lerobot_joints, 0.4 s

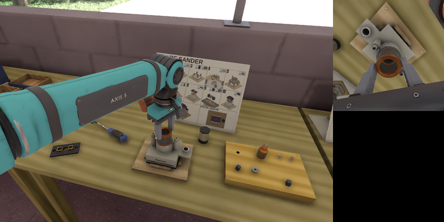R joints 13 -6 104 0 82 -82, 582 -117 979, 0 0 -100, -94 35 0, 48. Camera 138 -316 1434, 73 32 -60, 41 -91 1
{"j1.pos": 12.6, "j2.pos": -6.0, "j3.pos": 104.0, "j4.pos": -0.1, "j5.pos": 81.8, "j6.pos": -82.2, "grip.pos": 44}

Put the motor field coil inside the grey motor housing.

{"j1.pos": 12.6, "j2.pos": -5.9, "j3.pos": 105.8, "j4.pos": -0.1, "j5.pos": 79.8, "j6.pos": -82.2, "grip.pos": 35}
